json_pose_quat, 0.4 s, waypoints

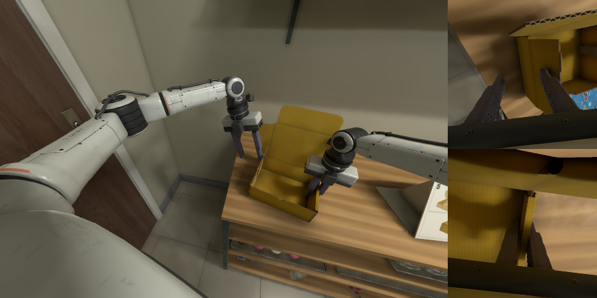R 572 -105 843, 0 0 -100, 0 -100 0, 14. L 571 145 941, 1 -34 -94, 0 -94 34, 64. Base. Head 28 41. Camera 145 39 1342, 67 35 -66, 47 -89 0
{"right": {"position": [0.572, -0.105, 0.843], "rotation": [0.001, -1.000, 0.000, 0.000], "gripper": 0.014}, "left": {"position": [0.571, 0.145, 0.941], "rotation": [0.175, 0.985, 0.003, 0.003], "gripper": 0.064}, "base": [0.000, 0.000, 0.000], "head": [0.484, 0.716]}

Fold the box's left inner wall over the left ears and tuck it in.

{"right": {"position": [0.571, -0.105, 0.845], "rotation": [0.002, -1.000, 0.002, -0.002], "gripper": 0.020}, "left": {"position": [0.570, 0.102, 0.904], "rotation": [0.097, 0.995, 0.000, -0.001], "gripper": 0.050}}
